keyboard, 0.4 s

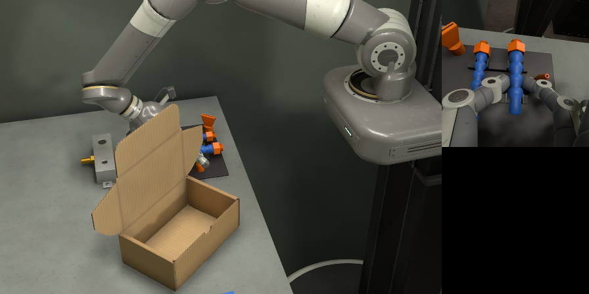R -94 1007 1341, 71 70 7, 20 -10 -97, 16, tips 0 -20 175, 30 116 164, 0 19 177, -30 117 163. Base. Camera 1040, -1 60 80, 100 2 0

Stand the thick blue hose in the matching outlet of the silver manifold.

> a9 r27 w9 k1 j1 x15 thumb 0 2 0 index 0 -10 6 middle 0 -3 -2 ring 0 -9 6
